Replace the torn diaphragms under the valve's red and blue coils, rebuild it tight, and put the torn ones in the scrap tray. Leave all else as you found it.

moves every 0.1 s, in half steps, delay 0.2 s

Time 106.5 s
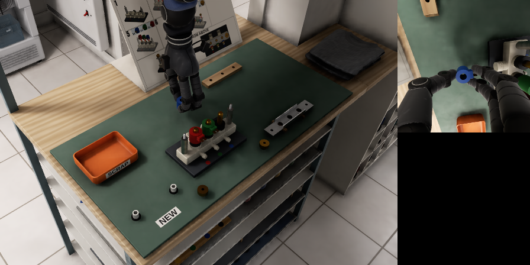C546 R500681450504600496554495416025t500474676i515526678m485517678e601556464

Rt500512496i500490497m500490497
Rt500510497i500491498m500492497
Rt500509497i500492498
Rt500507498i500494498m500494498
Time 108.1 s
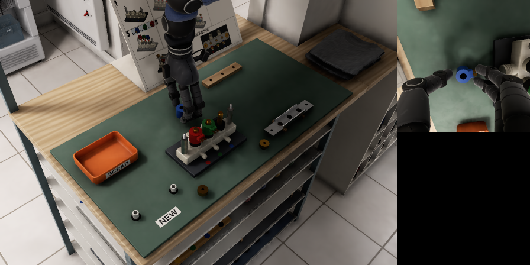C546 R500686450503600497554496416048t500464677i515535678m485534678e600559464

R503402480
R508394462e513442482
R515400442e513442479
R521426417e509458483
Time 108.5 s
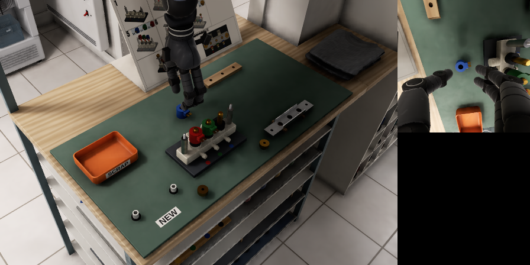C546 R501669447503600497554496416048t500464677i515535678m485535678e603552463

R526456399e503476489
R528484389e495490491
R526500393e489498491
R523510413
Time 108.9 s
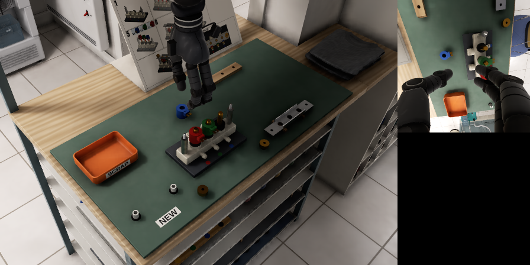C546 R506656430503600498554497416048t500464677i515535678m485535678e606541460

R516514438
R508512468
R503506486
hold
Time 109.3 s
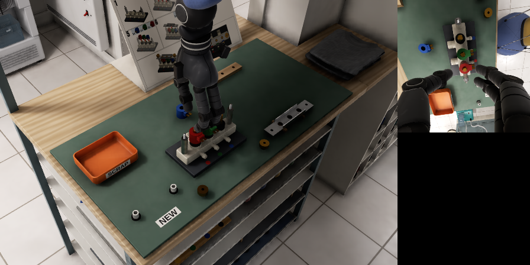C546 R510658414503600498554496416048t500464677i515535678m485535678e604541458

hold
R500508497
R500524497
R500544497
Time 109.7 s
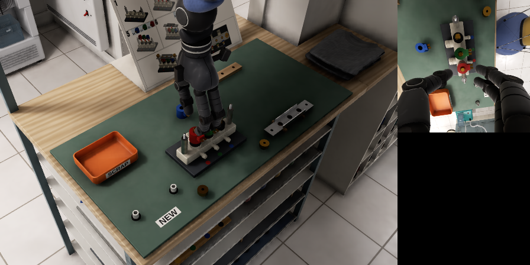C546 R510659413503600497554496416048t500464677i515535678m485535678e604541458

R500554497
R500546497
R500528497
hold
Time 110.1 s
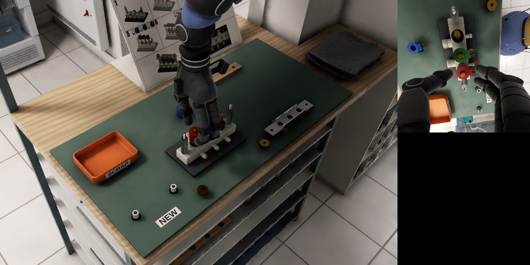C546 R510669413504600497554495416048t500464677i515535678m485535678e601547460

hold
hold
R500498497t500505500i500495500m500495500
hold
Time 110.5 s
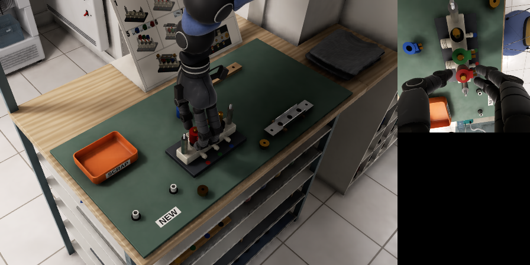C546 R510671413503600497554495416048t500464677i515535678m485535678e601549461

Rt500505500i500495500m500495500
Rt500505500i500495500m500495500
Rt500505500i500495500m500495500
Rt500505500i500495500m500495500
